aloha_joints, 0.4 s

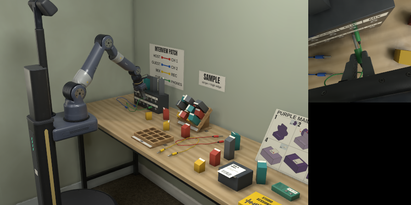R joints -7 46 81 -5 34 11, 624 61 125, 34 0 -94, -2 -100 0, 13. Torso joints 533. Base. Camera -781 -1901 884, 58 75 -31, 79 -61 -1
[-0.124, 0.803, 1.413, -0.079, 0.585, 0.199, 0.12, 0.533, 0.000, 0.000, 0.000]

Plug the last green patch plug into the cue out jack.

[-0.121, 0.860, 1.382, -0.079, 0.559, 0.196, 0.00, 0.533, 0.000, 0.000, 0.000]
